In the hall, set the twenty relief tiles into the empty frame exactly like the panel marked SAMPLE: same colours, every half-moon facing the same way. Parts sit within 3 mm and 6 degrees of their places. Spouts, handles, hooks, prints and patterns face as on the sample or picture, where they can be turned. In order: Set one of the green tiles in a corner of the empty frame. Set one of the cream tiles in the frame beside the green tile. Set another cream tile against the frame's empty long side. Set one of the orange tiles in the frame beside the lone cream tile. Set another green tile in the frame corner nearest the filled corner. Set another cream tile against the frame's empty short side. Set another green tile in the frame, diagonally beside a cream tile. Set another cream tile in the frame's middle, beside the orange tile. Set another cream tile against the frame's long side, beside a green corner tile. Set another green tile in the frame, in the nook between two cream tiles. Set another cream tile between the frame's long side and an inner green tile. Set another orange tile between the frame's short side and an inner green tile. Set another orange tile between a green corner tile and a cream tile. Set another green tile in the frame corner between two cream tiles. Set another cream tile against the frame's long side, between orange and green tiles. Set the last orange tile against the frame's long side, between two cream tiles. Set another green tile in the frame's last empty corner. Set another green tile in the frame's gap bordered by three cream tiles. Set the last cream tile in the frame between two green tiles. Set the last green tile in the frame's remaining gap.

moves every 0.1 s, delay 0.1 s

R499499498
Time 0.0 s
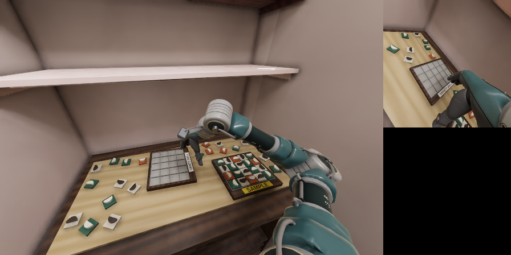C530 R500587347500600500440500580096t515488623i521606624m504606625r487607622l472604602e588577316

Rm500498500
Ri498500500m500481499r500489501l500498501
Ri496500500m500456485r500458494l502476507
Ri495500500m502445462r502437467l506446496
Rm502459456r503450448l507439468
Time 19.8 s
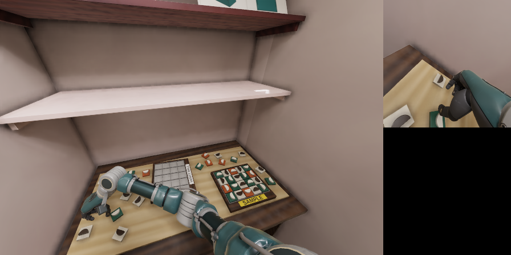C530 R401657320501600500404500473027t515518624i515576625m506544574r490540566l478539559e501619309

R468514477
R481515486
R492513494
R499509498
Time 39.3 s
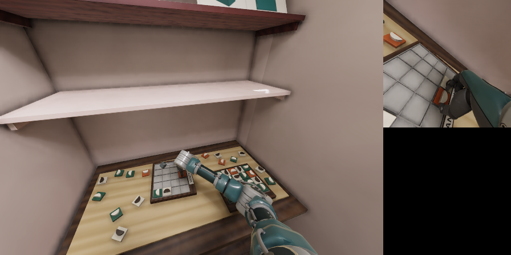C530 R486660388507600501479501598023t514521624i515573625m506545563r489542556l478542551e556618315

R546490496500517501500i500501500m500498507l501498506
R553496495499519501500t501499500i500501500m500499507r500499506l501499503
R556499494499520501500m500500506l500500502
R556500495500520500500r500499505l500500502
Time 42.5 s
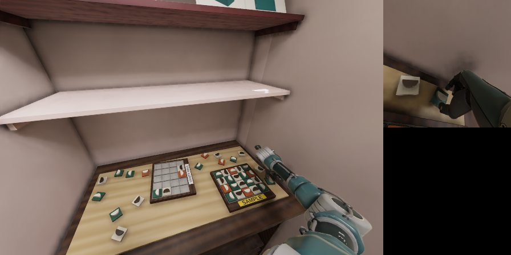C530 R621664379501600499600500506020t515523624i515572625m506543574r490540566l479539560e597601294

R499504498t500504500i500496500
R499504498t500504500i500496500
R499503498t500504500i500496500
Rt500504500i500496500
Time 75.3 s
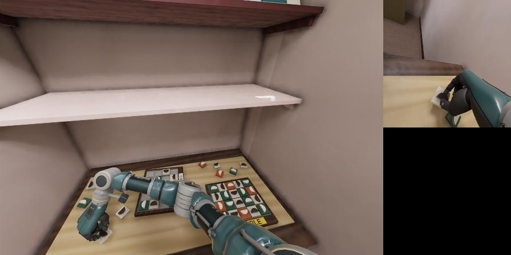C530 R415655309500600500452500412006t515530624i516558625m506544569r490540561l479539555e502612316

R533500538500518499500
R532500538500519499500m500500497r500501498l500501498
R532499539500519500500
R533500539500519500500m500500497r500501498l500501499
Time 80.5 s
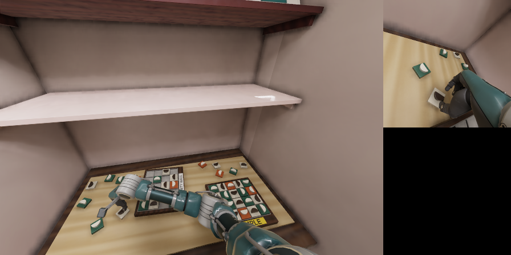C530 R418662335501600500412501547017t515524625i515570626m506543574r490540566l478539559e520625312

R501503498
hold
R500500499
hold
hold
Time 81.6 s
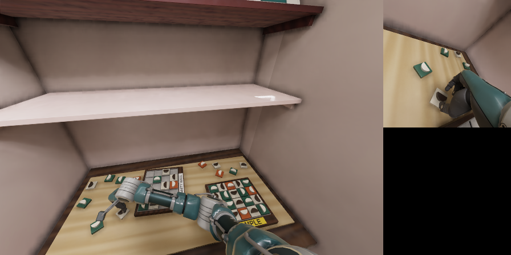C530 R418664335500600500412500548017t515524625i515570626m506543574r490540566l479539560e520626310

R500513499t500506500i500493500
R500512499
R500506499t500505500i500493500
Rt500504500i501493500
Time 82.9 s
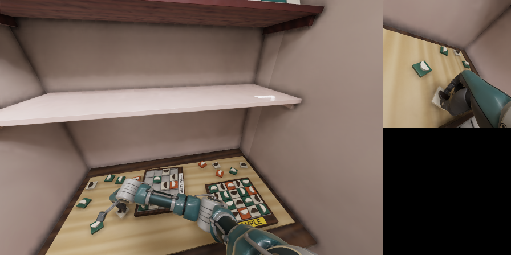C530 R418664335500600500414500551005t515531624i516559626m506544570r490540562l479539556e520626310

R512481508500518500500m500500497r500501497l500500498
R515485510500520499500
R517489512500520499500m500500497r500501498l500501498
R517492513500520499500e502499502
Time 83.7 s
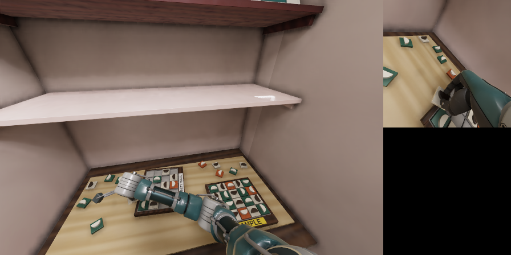C530 R430654345501600500453501588005t515531624i516559626m506544564r490541557l478541551e521627310

R518504513500519499500
R517506513500517500500
R515509511501514500500
R510511507501509499500
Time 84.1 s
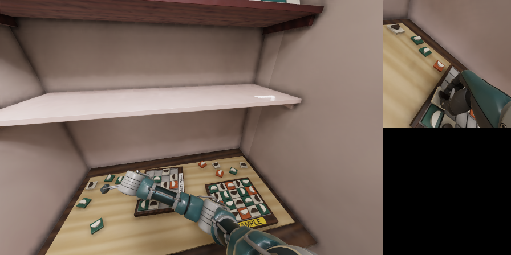C530 R438656351501600499479501598006t515531624i516559626m506545563r490542556l478542551e521628308

R504512502500505499500
R500508499
hold
hold
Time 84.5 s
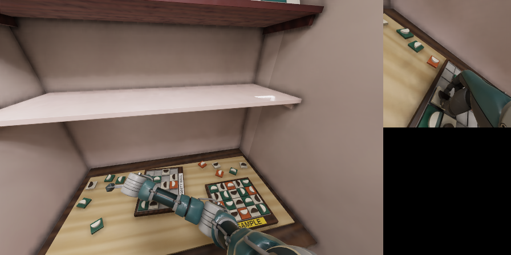C530 R441660353502600499488501599006t515531624i516559626m506545563r490542556l478542550e522630307

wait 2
R500501499
R500504499
R500506498500501500500
R500505498
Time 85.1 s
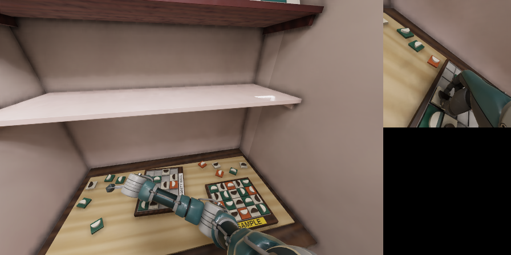C530 R441661353502600499488501599006t515531624i516559626m506545563r490542556l478542550e522630306

R500504498
R500504499
hold
Rt502512497r499501500
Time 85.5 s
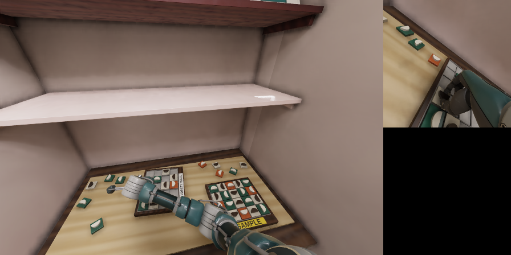C530 R441664353502600499489501599006t515531624i516559626m506545563r490542556l478542550e522630306

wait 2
Rt501506498i501494498
Rt499500500i500500501r501500500
R500498499t500499500i500501500
R500497498t500499500i500502500
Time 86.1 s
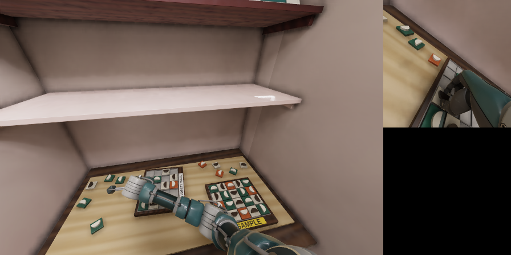C530 R441664353502600499488501599008t515530625i516560626m506545563r490543556l478542550e522631306

R500492499t500498500i500502499
R498487497500499500500t500498500i499503500
R488484490500496500500t500494500i499508500m500499504r500498503l500498503
R476485482500492500500t500496500r500497504l500499503e486494503
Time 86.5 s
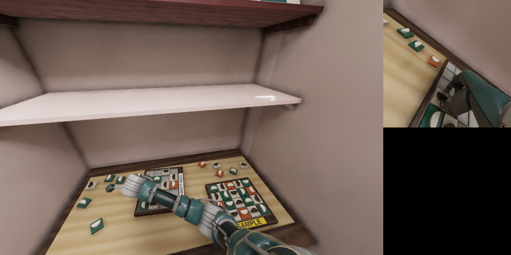C530 R440660353502600499487501599011t515528625i516563626m506545563r491543556l478542550e521630306

R467489475501488500500t500498500m500499508r499498506l501498506e481495501
R463494472501486500500m500500505e479497498
R461498471500486501500m500501504r500500503l500500502e478498495
R461499471500486501500m500500502r500500502l500500502
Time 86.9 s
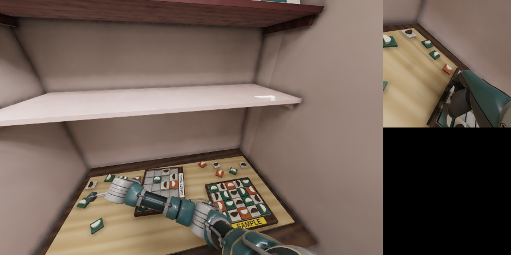C530 R426656343502600500470500595017t515525625i515569626m506544570r490540562l479539556e514628306

R461499471500485501500m500500502r500500502
R461499471500485501500m500500502r500500502
R462501471500485501500m500500502r500500502l500500502
R462502472500486501500
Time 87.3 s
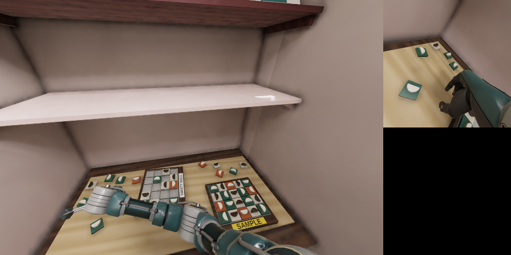C530 R410657331501600500451500587017t515525625i515569626m507544573r490540565l478539558e504627303

R465509474500488501500r500500501l501500501
R470514478500490501500e481495492
R482516486500494501500
R492513494
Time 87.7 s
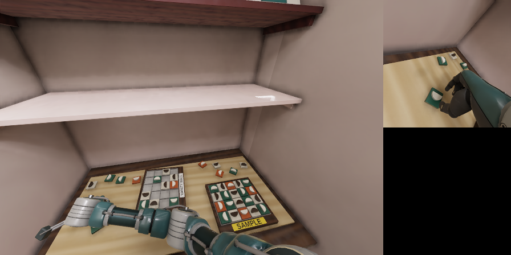C530 R397661321500600500437500578017t515525625i515569626m507544574r490540566l479540559e495625299

R499508497
hold
hold
hold
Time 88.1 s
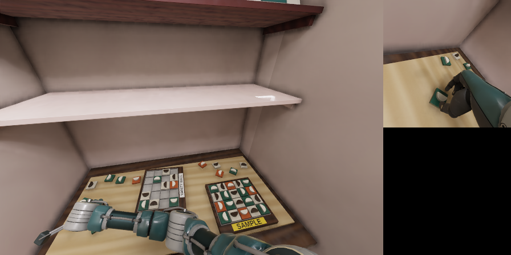C530 R396664321500600500436500577017t515525625i515569626m507544574r490540566l479540559e494626298

R500508500t500503500i500495500
R500514500501499500500t500506500i500493500
R500512499i500493500
R500506499500500500500t500505500i501493500
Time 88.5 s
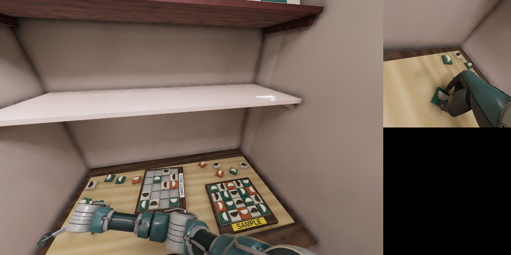C530 R396668321500600500436500577010t515528625i515564626m507544574r490540566l479540559e495626297

Rt500505500i501493500
Rt500499500i501493500
Rt500503499i500495498
Rt501508497i501491496m500500499r500500498l500500499
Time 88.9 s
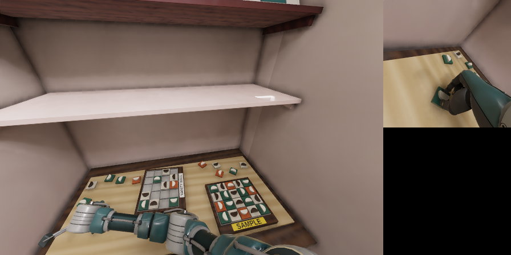C530 R395668321499600500436500577007t515529625i516559627m507544574r490540566l479540559e494626297

R501501498t502514496i502489495m500500497r500500497l500500497
R501495498i502489496
R502488499t501512497i502488496m500500497r500500497l501500497
R508476503500503500500m500500497r500500497
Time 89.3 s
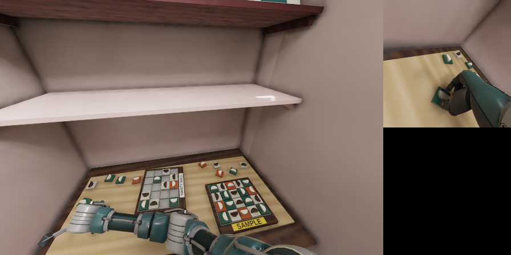C530 R396667321500600500436500577005t515531624i516559625m507544571r490540563l479540557e495626297

R516468508500507500500m500500497l501501498
R528470515500510499500m500500497r500500497l500500498
R537479521500511499500e522500515
R543489524500512499500m500500497r500501497l500500498
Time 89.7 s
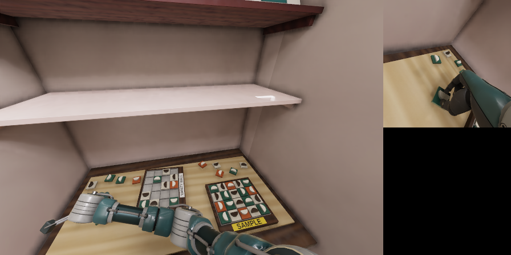C530 R404656326500600500445500583005t515531624i516559625m507544568r490540560l479540554e498626300

R545495525500512499500
R545499525500512499500
R544500525500513499500m500501497r499501499l500501499
R544501524500513499500
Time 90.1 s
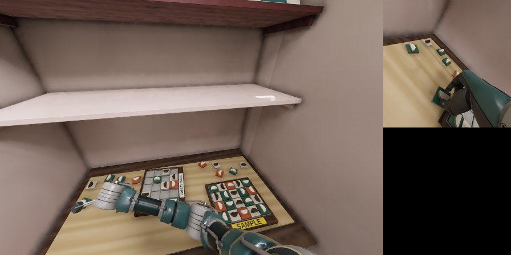C530 R423654337501600500460500592005t515531624i516559625m507544565r490541557l479540552e510628305

R545500525500512499500e531501508
R545500525500512499500r500501499l500501499e531499508
R544502525500512499500e530500506
R540506522500510499500e528501502
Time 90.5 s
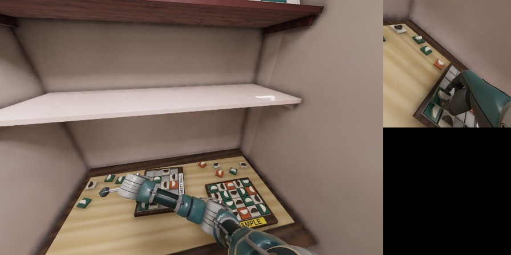C530 R441654348501600499477501597006t515531624i516559625m507545563r490542556l478542551e523629308

R534510519500508499500e525501500
R520512510500505500500e516501498
R507513503
R500508499
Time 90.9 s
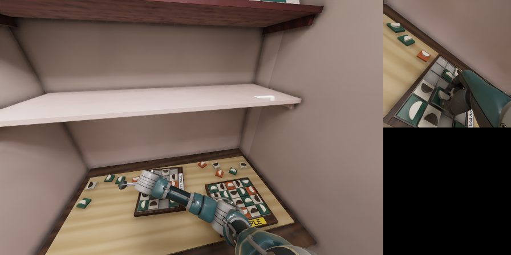C530 R453659354501600499487501599006t515531624i516559625m507545563r490542556l478542551e533630308

hold
R500500498
hold
R500500499
R500502499501500500500
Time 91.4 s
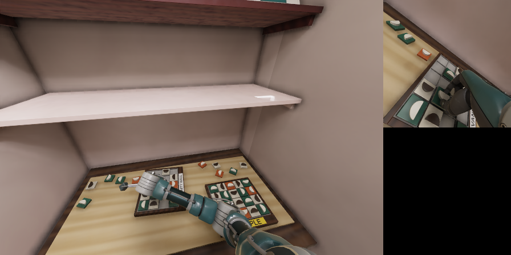C530 R453660355502600499487501599006t515531624i516559625m507545563r490542556l478542551e534630307

R500504499501500501500
R500506499
R500505499
R499504499
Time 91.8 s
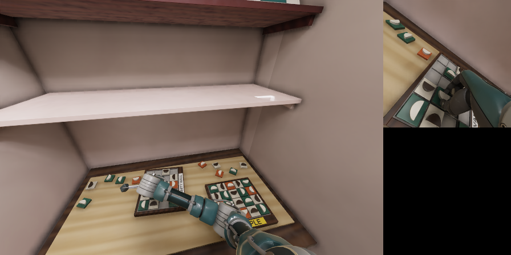C530 R453663355501600500487500599006t515531624i516559625m507545563r490542556l478542551e534631306

R499504499
hold
R500500498
hold
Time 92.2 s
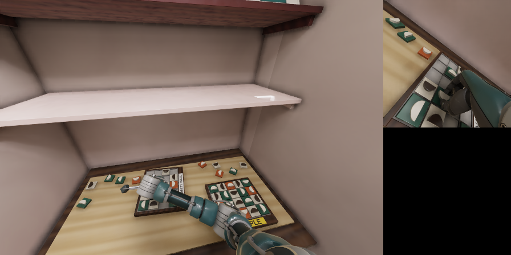C530 R453664355501600500487500599006t515531624i516559625m507545563r490542556l478542551e534631306

hold
Rt500509497i501491497r500501500
R500499499t500503499i500497499
R500498499t500499500i500501500r500499500
R500497499t500499500i500501500r500499500
R500492499t500498500i500502500
R502487499t500498500i500502500
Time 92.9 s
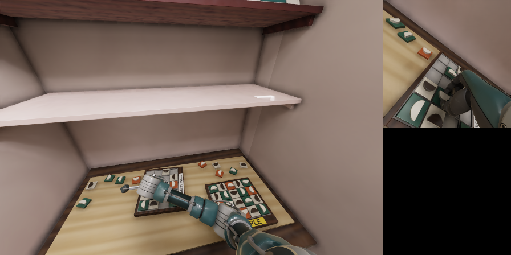C530 R453664355501600500487500599008t515529624i516561626m507545563r490542556l478542551e534631306

R514484504500501500500t500495500i499507500m500500502r500500501l500499501
R529485511i499508500r500498503
R543490516500502500500m500499507r500499506l501498505
R551495519500503500500m500497506l501499503e543490503
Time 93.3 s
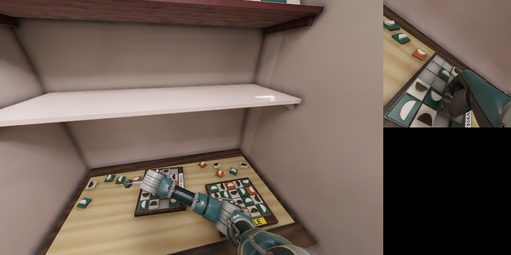C530 R459658357501600500488500599015t515525624i515567626m507545564r490541557l478541552e539630308

R553498520500503500500m499499507r500500503l501498504e545488501
R553499520500503500500m499500505r500500502l500499504e544486499
R552500520500503500500r500500502
R553500520500503500500r500500502l500500503
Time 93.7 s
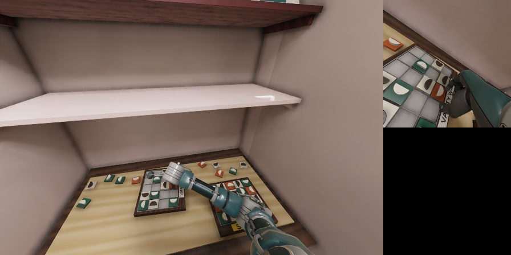C530 R480657366500600500492500600017t515524624i515570626m506543572r490540563l479539557e557625308

R553500520500503500500r500500502
R553500520500503499500m500500501r500500502
R553500520501503499500
R553500520501503500500e535475494
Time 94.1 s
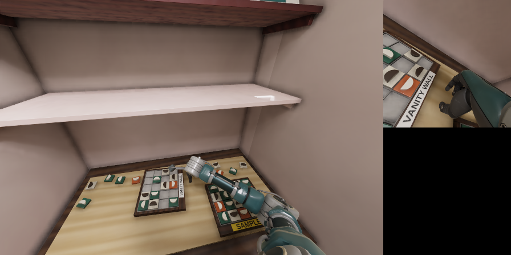C530 R502657375500600499496501600017t515524624i515570626m506543573r490540565l478539560e573618306

R553500520500503500500
R554499520500503500500
R553500520500503500500
R553500520500503500500
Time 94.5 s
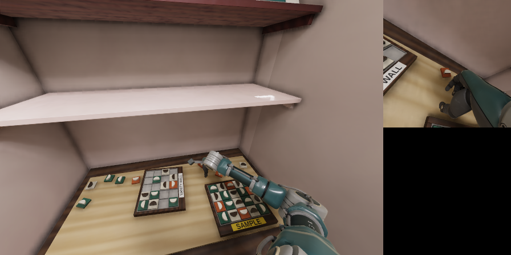C530 R525656384500600500501500600017t515524624i515570626m506543574r490540566l479539560e586607303

R553500520500503500500
R554499520501503499500
R554499519501503499500
R553500519500503500500
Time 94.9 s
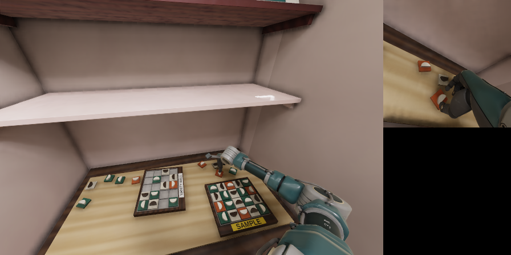C530 R547656394500600500505500600017t515524624i515570626m506543574r490540566l479539560e594598301

R553500520500503500500
R553500520501503499500
R553499520501503499500
R552501519500503500500
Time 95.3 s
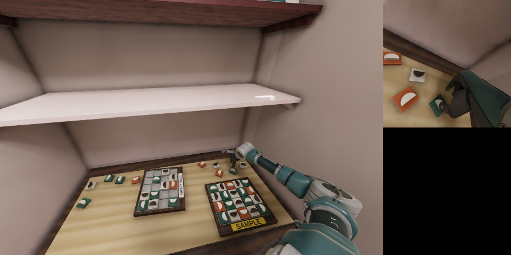C530 R569657403500600500509500600017t515524624i515570626m506543574r490540566l479539560e596594301

R547505518500503500500
R539509515
R523512508501501499500
R510511502
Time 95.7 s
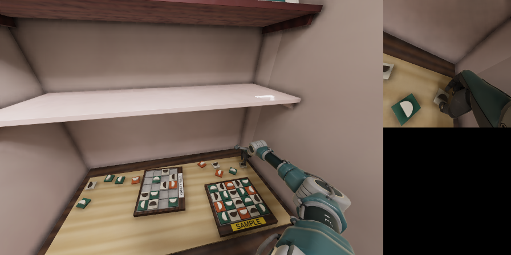C530 R589659411499600499512501599017t515524624i515570626m506543574r490540566l479539560e592596305

R502507498
hold
hold
hold
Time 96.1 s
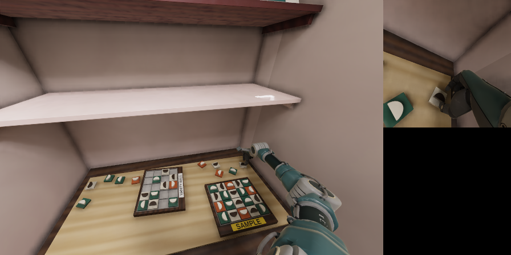C530 R592662412500600500512500599017t515524624i515570626m506543574r490540566l479539560e590598306

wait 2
R499498496
hold
R499498497
hold
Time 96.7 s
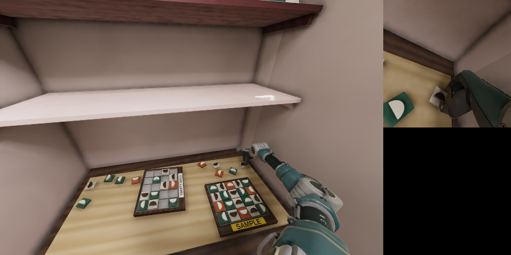C530 R592662412500600500513500599017t515524624i515570626m506543574r490540566l479539560e590598306

hold
R498506499t500505500i500494500
R497512500
R497511500t500505500i500493500
R499504499t501504500i501493500
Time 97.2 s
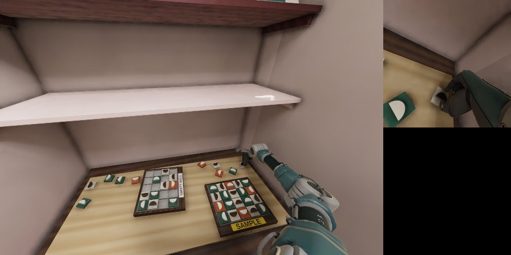C530 R591665412500600500513500599012t515527624i515566626m506543574r490540566l479539560e588600306

Rt500504500i501493500
R500500497t500499500i501493500
Rt500501500i500496499
Rt501506498i501492497m500500499r500500499l500500499
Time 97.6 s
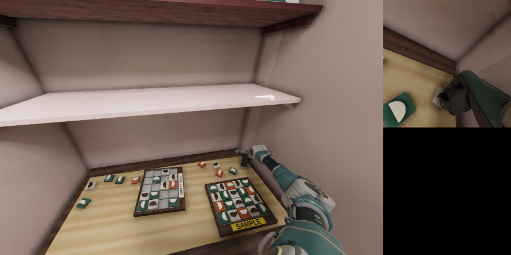C530 R591666413500600500512500599007t515530625i516560627m506543574r490540566l479539560e587600307

R499499497t501512497i502489496m500500497r500500497l501500497
R499494497t501513497i502488496
R498486497t501512497i502488496m500500497r500500497l501501497
R490475496500499500500m500500497r500500497l501501497
